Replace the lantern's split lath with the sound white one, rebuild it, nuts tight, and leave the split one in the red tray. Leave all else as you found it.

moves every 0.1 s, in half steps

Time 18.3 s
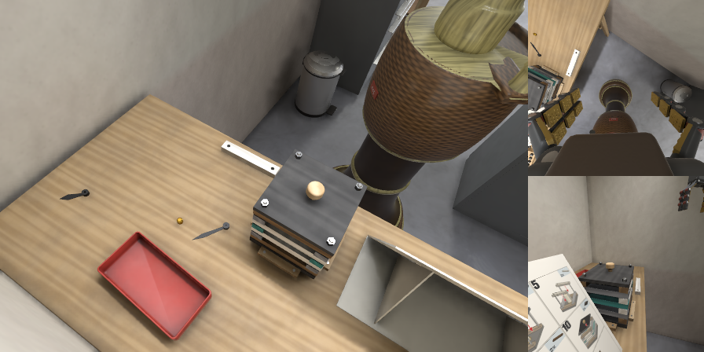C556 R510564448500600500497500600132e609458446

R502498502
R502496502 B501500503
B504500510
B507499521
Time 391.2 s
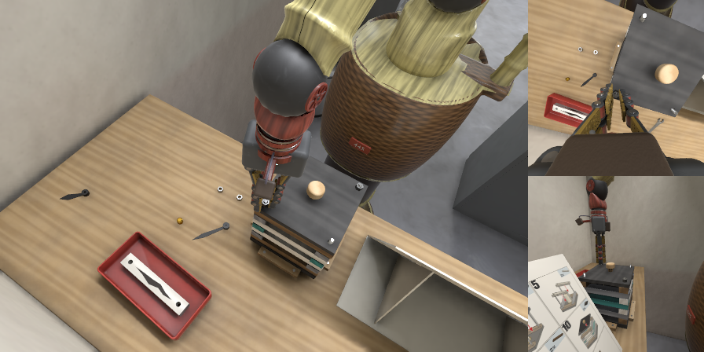C556 R508621325500600500596500473012e559477378

R500496502498530500500
hold
hold
hold
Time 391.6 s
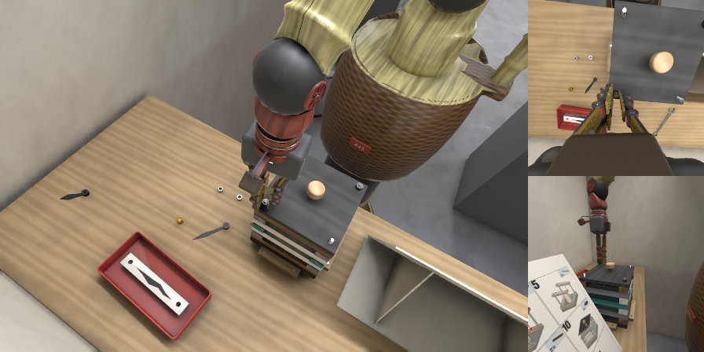C556 R508621325500600499592500460012e559477378

hold
hold
hold
hold
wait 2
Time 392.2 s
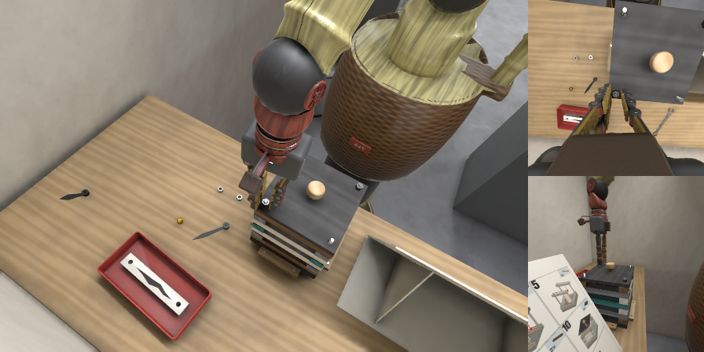C556 R508621325500600499592500460019e559477378

R503498504500450500500
R503498504500400500500
R500498502500376500500
R500496502500376500500
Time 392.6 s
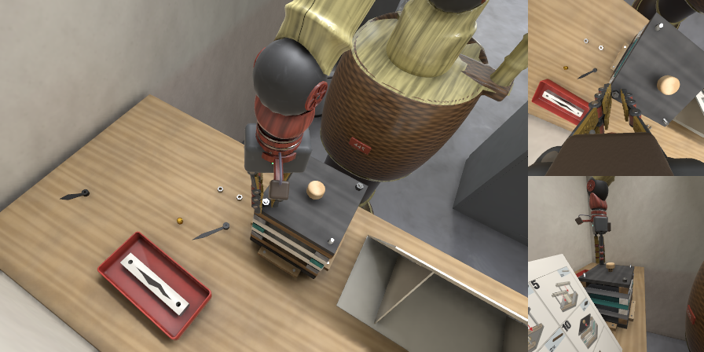C556 R509621325500600500599500515020e559477378

R500496502500374500500
R500496502500374500500
R500498502500374500500
R501498504500374500500
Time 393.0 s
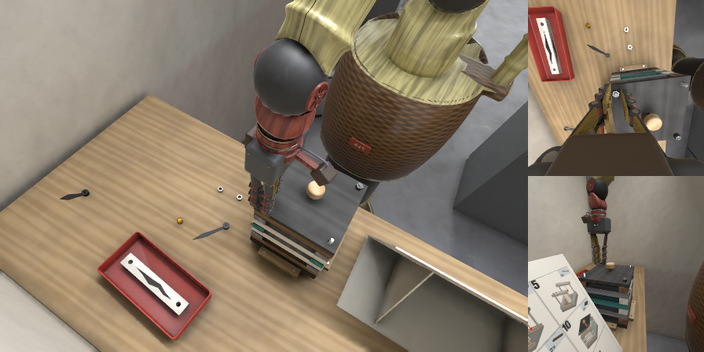C556 R508621325500600500550500587020e559477378

R501498504500374498500
R500496502500376498500
R500496502500376500500
R500496502500374500500
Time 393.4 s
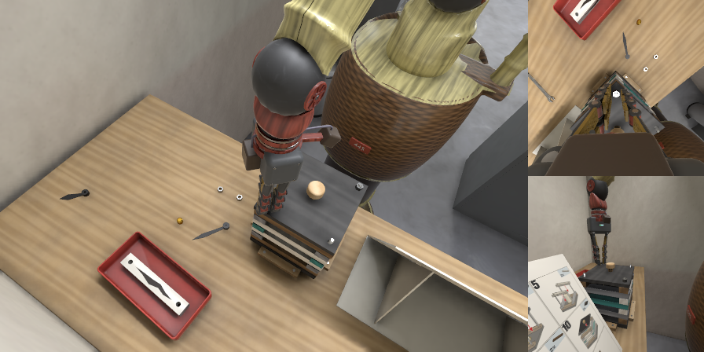C556 R508621325500600500464500593020e559477378

R501496504500374500500
R500496502500374500500
R500498502500374500500
R500498502500374500500
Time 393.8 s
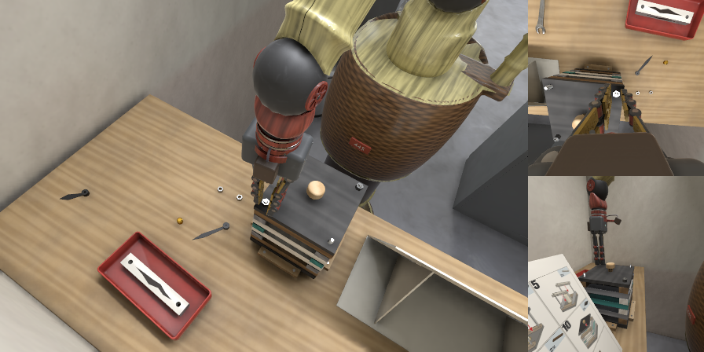C556 R508621325500600500404500529020e559477378

R500498502500376500500
R501496504500376500500
R501496504500374500500
R500496502500374500500
